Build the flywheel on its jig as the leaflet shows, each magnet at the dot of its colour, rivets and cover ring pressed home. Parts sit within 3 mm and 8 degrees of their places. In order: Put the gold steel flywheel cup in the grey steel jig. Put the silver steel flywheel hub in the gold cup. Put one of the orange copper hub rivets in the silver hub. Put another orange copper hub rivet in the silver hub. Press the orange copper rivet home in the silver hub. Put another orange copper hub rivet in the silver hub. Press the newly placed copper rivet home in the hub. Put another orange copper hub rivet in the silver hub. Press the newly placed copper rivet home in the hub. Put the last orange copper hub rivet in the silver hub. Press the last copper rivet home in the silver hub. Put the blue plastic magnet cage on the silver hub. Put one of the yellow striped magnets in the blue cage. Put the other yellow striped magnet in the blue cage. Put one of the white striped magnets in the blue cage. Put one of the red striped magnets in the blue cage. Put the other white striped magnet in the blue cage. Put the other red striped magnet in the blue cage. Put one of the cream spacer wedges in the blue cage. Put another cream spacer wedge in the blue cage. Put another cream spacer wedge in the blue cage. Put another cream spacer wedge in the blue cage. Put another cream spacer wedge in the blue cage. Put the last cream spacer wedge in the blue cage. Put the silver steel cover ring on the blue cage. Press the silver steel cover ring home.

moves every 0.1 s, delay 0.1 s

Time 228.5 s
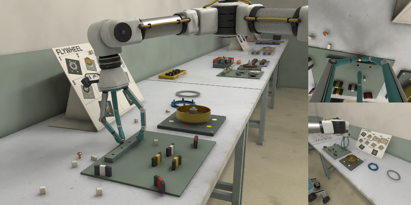C515 R478579465513599497569493572034t500488700i510506700m460523700e555497496

R500493499
R500493500
R500495499
hold
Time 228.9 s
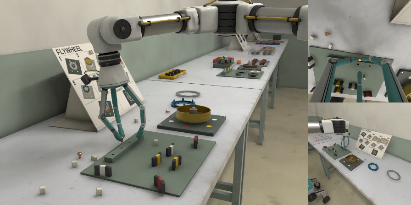C515 R477578465513599497569493572034t500488700i510506700m460523700e555496496

hold
hold
hold
R506491503501499500500
R510483508501498500500
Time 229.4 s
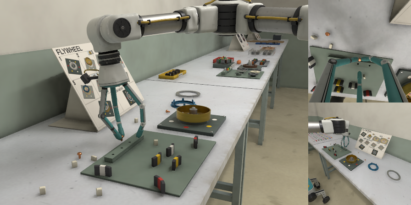C515 R477577465513599497569493572034t500488700i510506700m460523700e555496496

R514477512500497500500
R516477514500497500500
R521480518500496500500e521490514
R527483523501495500500
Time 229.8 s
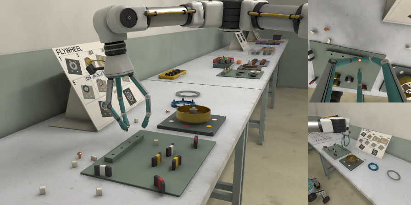C515 R482570470513599498567493574034t500488700i510506700m460523700e559493499

R532485527501494500500
R533486529501494499500
R533487529501494499500
R534487530501494499500
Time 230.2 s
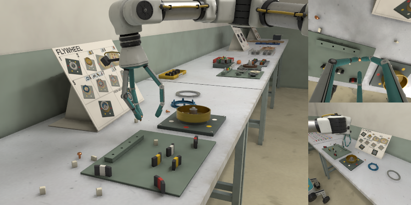C515 R491566478513599499562492578034t500488700i510506700m460523700e569491505

R537490532501493499500e539498517
R541494535501492499500
R543497537502492499500
R544498538502491500500
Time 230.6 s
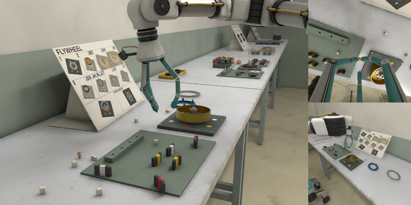C515 R504563491514599502555491583034t500488700i510506700m460523700e582490511

R544498538502491500500
R544498538502491500500e548504510
R544498538502491499500
R542499535502492499500
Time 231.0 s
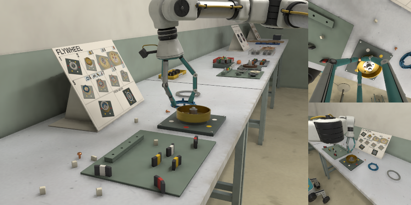C515 R519563505513599505546490588034t500488700i510506700m460523700e598492516

R532506525501494499500
R519513514
R507516505
R502515500
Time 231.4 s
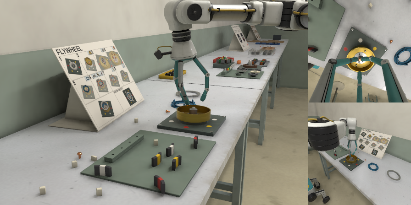C515 R529566513513599507540489591034t500488700i510506700m460523700e611494517

R501513499
R501512499
R501508499
hold
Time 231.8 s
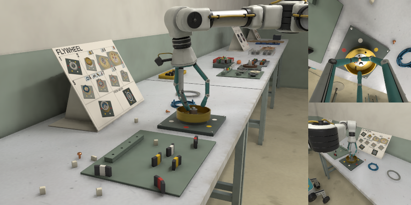C515 R529570514514599507540488591034t500488700i510506700m460523700e611495517

hold
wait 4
R500501498
R500503497
R501504497
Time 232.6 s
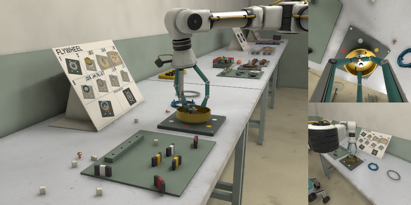C515 R529571514513599507540488591034t500488700i510506700m460523700e611496517

R501504497
hold
R500500499500500501500
hold
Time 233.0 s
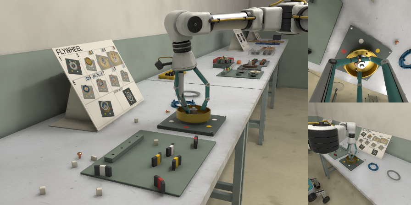C515 R530573513514599507540488591034t500488700i510506700m460523700e611497517

hold
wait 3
R501499498
R501500499
R501501499
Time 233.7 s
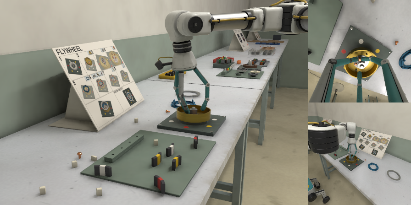C515 R529573513513599507540489591034t500488700i510506700m460523700e612497517

R500501499
R500501499
R500501498
hold
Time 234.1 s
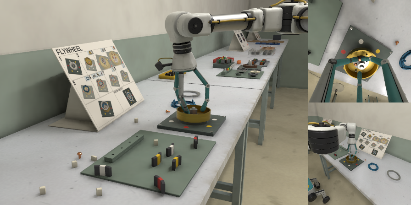C515 R529574513513599507540489591034t500488700i510506700m460523700e612497517

hold
hold
hold
hold
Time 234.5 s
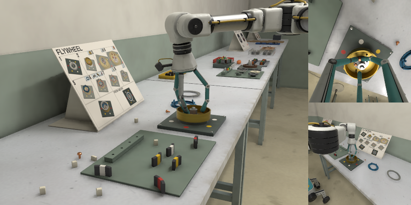C515 R529575513513599507540489591034t500488700i510506700m460523700e611497517

R500499499
hold
R500500499
hold
R500500499
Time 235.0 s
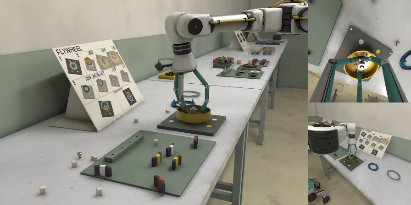C515 R529575513513599507540489591034t500488700i510506700m460523700e611497517

R500500499
hold
hold
hold
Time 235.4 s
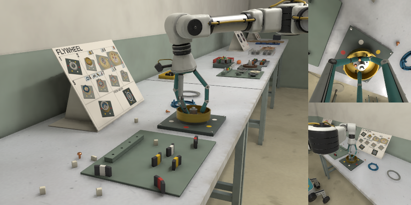C515 R529575514513599507540489591034t500488700i510506700m460523700e611497517

hold
hold
Rt500499500i502501500
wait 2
Rt500499500i502500500
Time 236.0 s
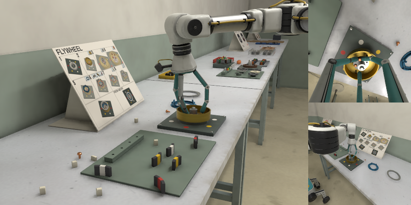C515 R529575514513599507540489591036t500488700i512507700m460523700e611497517

Rt500498500
hold
Rt500498500i500501500
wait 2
R501496498501503503500
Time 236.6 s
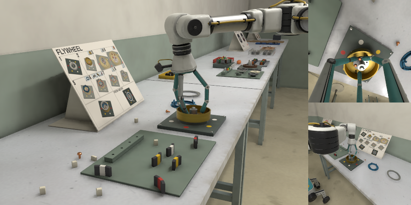C515 R529575514513599507540489591039t500485700i513508700m460523700e611497517

R501494498501505505500
R501494498501505505500
R501496499
hold
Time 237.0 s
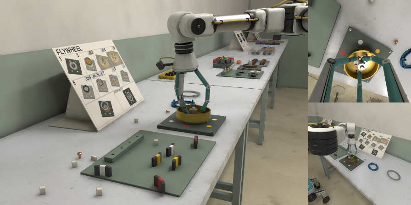C515 R529574513509599507544490589039t500485700i513508700m460523700e614497517

hold
hold
Rt500503501i496498500
hold
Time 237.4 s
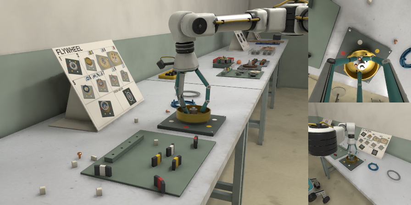C515 R529574513508599507545490589039t500485700i513508700m460523700e614497517

Rt500504500i496498500
Rt500506499i496497500
Rt500506499i496497500
hold
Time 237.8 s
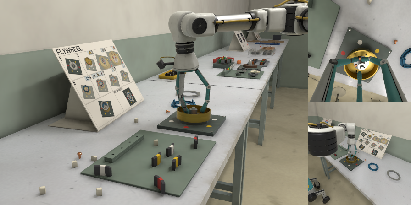C515 R529574514508599507545490589032t500490700i509505700m460523700e614497517

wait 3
R500500498i499500499
R500502498
R500503499
R501504499
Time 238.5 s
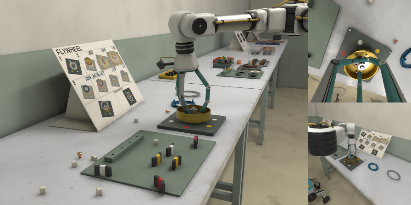C515 R529575513508599507545490589027t500493700i506504700m460523700e614497517

R501504499i500499500
R501505498
R501506498i500498501
R501508498i499496501
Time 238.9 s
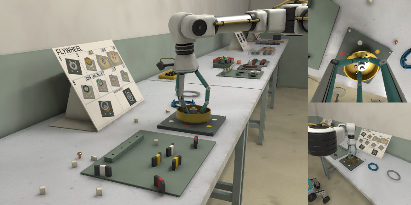C515 R529575514508599508545490589027t500494700i505504699m460523700e614498517

R502509499
R502510499i499497501
hold
hold
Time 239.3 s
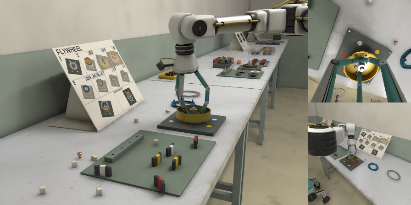C515 R528575514507599508545490589027t500494699i504504698m460523700e614498517

R503510498
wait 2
R503505498
R503501498
R503496498e502496500
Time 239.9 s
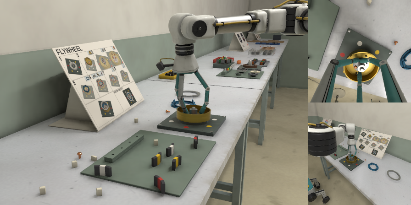C515 R528576514507599508545490589027t500493699i504504698m460523700e614498517

R503491498
R503485498499500501500
R502479499498500502500
R501475499498500503500
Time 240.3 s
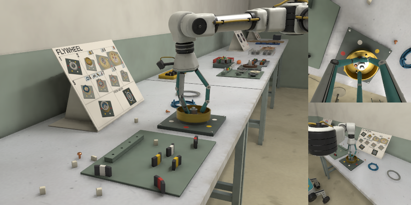C515 R529574514508599507545490589027t500493700i505503700m460523700e615497517

R500476499498500503500
R500482498
hold
hold
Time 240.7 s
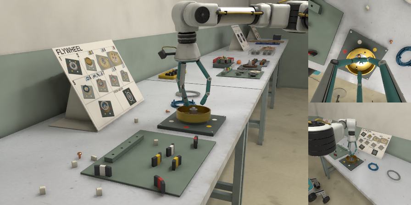C515 R529566514504600505545494589027t500493700i505503700m460523700e617495517

hold
hold
R490491491498492499500
R481485483496485499500
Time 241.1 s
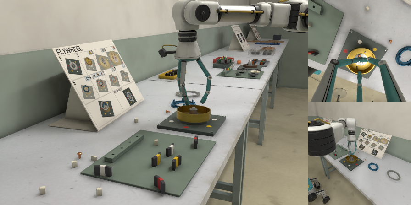C515 R529566513504600505545494589027t500493700i505503700m460523700e617495517

R475485478496478499500
R476491478498476499500
R479497480500475500500e477495498
R480499480501475500500
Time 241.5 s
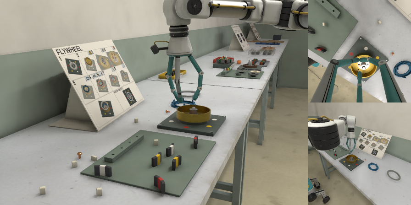C515 R522562508505600502525497597027t500493700i505503700m460523700e610493517

R480500480501475500500
R480499480500475500500
R481500481500476499500
R481500482500476499500
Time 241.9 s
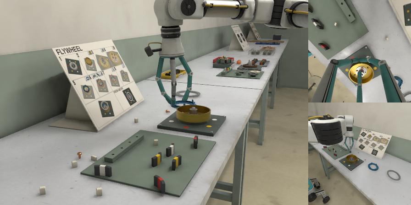C515 R515562501505600504496496600027t500493700i505503700m460523700e602492516

R481500481501476500500
R480500482501475500500
R480499482501475500500e480498495
R481499481501475500500
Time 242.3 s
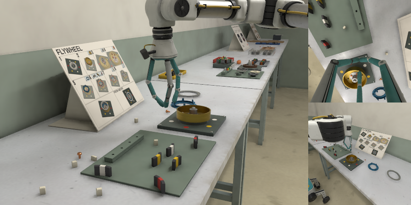C515 R507562495504600506465496593027t500493700i505503700m460523700e594492515

R481499481500475500500
R481500480500475500500
R480500481500476500500
R480500482501476500500
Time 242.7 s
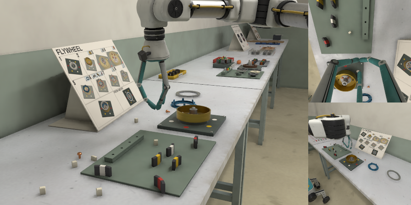C515 R501563490502600507442496581027t500493700i505503700m460523700e587491513

R480499482501476500500
R481499482501475500500e480498492
R481499481501475499500
R481499481501475499500
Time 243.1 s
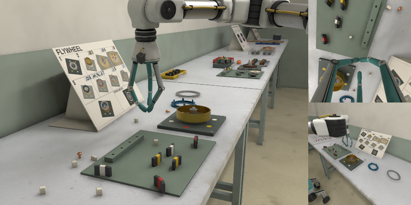C515 R494563484501600508421495561027t500493700i505503700m460523700e580491510

R481499481501476500500
R481500482500476501500
R481501482500476501500
R481501482500475501500
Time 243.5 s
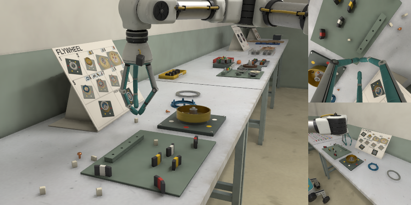C515 R487563477498600509406495533027t500493700i505503700m460523700e573491507

R480501481501475501500
R480501481501476501500e484500491
R481501482501476501500
R481501482501476501500
